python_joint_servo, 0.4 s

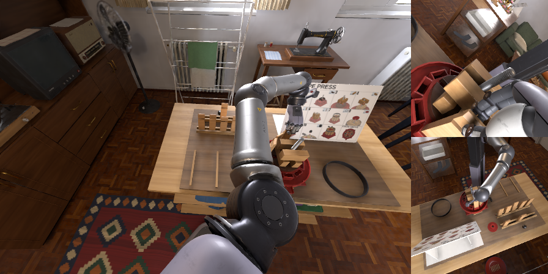R joints 100 46 -81 61 46 -99 127, 119 -607 192, -1 -4 -100, -63 78 -2, 4, tips 13 31 104, 20 47 105, 6 48 105, -8 30 53. Torso joints 820. Base. Head -46 53. Camera 102 -56 684, 42 -43 -80, -72 -70 0
arm.servo_j([1.747, 0.805, -1.413, 1.066, 0.804, -1.735, 2.211])
arm.gripper.move(0.004)
arm.move_thumb(0.013, 0.031, 0.104)
arm.move_index(0.020, 0.047, 0.105)
arm.move_middle(0.006, 0.048, 0.105)
arm.move_ring(-0.008, 0.030, 0.053)
torso.move(0.820)
base.move(0.000, 0.000, 0.000)
head.move(-0.798, 0.925)

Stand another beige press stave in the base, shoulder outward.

arm.servo_j([1.744, 0.805, -1.390, 1.101, 0.819, -1.690, 2.197])
arm.gripper.move(0.000)
arm.move_thumb(0.014, 0.043, 0.100)
arm.move_index(0.018, 0.040, 0.103)
arm.move_middle(0.005, 0.042, 0.102)
